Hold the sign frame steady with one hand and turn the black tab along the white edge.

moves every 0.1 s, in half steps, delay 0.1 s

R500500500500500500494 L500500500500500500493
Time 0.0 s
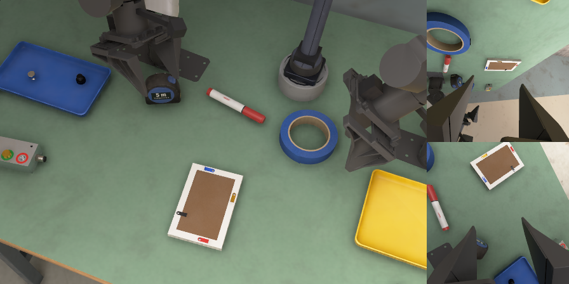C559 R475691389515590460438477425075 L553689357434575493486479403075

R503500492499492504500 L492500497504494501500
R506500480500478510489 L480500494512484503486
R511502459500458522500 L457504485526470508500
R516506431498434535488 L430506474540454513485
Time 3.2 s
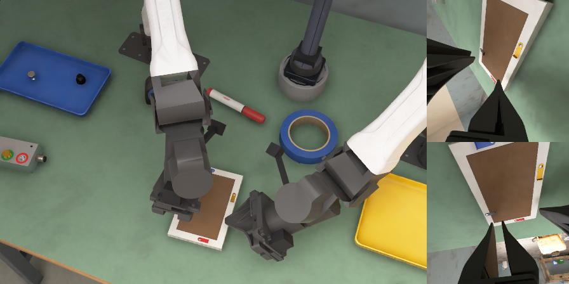C559 R483718344491595471597501474014 L502719339421560487561578487000

R488544492506492502500 L508538503508498498500
R489542498506494502500 L520542506510498492500
R492538502506496502500 L537560513512496482500
R494534505 L555582523516496470500
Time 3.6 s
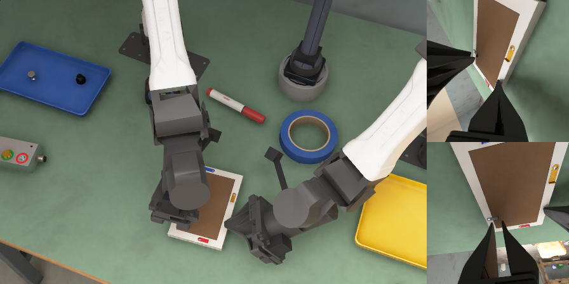C559 R482722343490596473597503477014 L502722339421560487561578488000

R494530508506498502500 L564594527518496464500
L566594528
R495524507
L564592527
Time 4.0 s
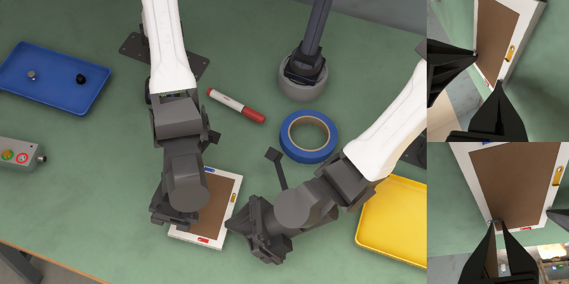C559 R482724344490596474597504477014 L503723339421560487562578489000

hold
R499516504503500502500
R509508501505504503500
R512510501
R509522501502504504496
R509524501
R509524501503502502497
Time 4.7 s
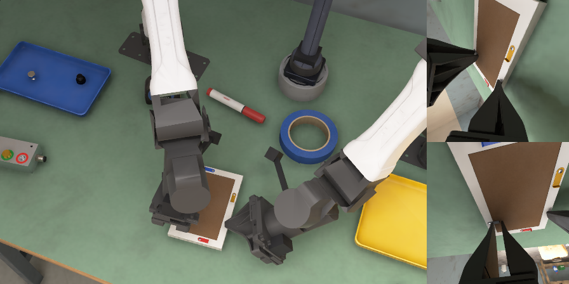C559 R482724344489596474597505476010 L503723339421560487562578489000

R507514500501484498500
R503500499497454493497
R503492499495424489500
R503490499493400488500
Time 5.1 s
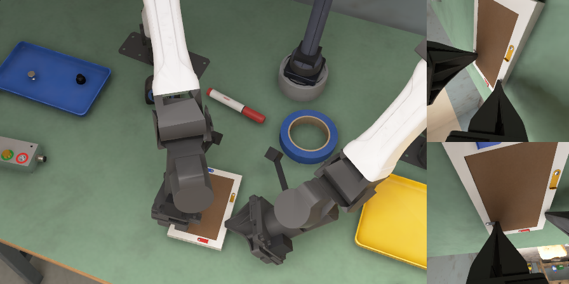C559 R483724344490596474598505479000 L503723339421560487561578489000

R503490502492388487500
R502490504491384489500
R500492510491384489500
R498492518493384488500
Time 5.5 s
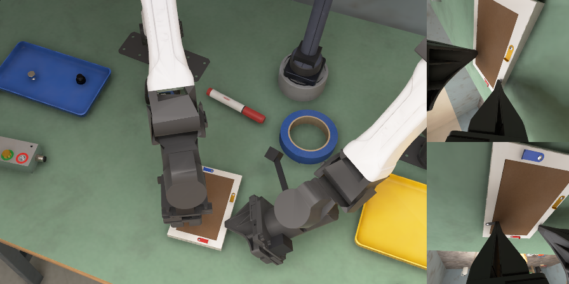C559 R483724345507596474597500525000 L503723339421560487561578489000

R495496518496386488500
R495500514498388489500
R495502511498388489500
R492504512498390489500
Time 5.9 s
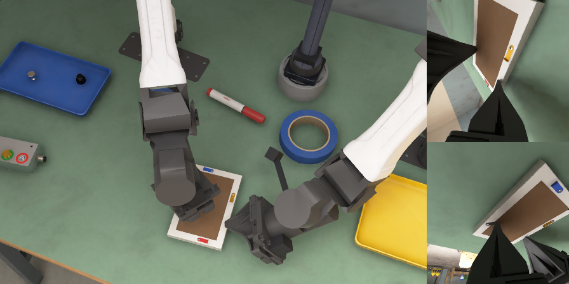C559 R482724347523595480575496566000 L503723339421560488561578489000

R492504509498396489500
R490504508500406490500
R489506502498426492500
R489506495499452494500
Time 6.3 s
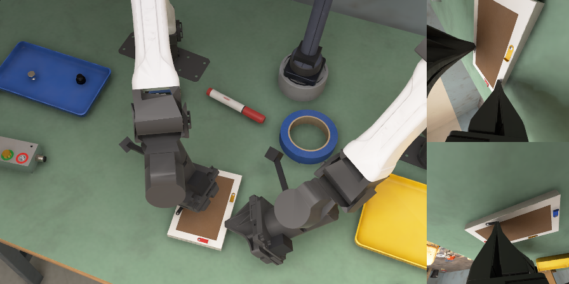C559 R482724348532594491540495591000 L503723339421560488561578489000

R490506490
hold
hold
hold
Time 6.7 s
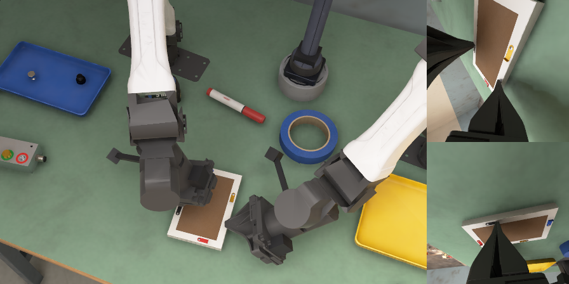C559 R481724348535594496526495596000 L503723339421560488561578489000

hold
hold
R497492491497500501500
R502478494496500499514
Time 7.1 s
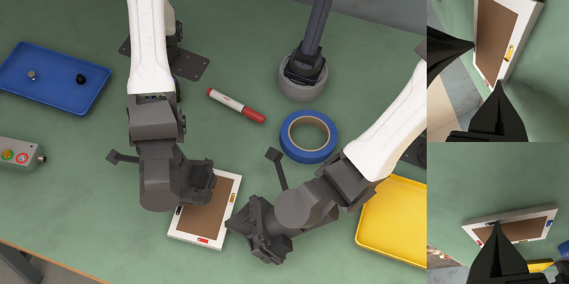C559 R481724348535594496525495597000 L503723339421560488561578489000

R505476493
R505474493
hold
R500474493 L559586523514496466500
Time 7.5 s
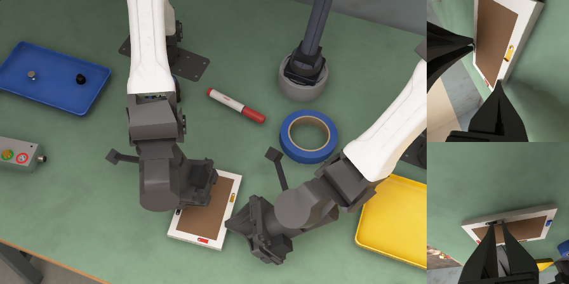C559 R481723349535593496525495597014 L503723339421560488561578489000

R496466495 L538558516510498478500
R490452500 L514524507507500490500
R488430511499500497500 L509488504503502495500
R484408520501498496512 L511454502503502495511
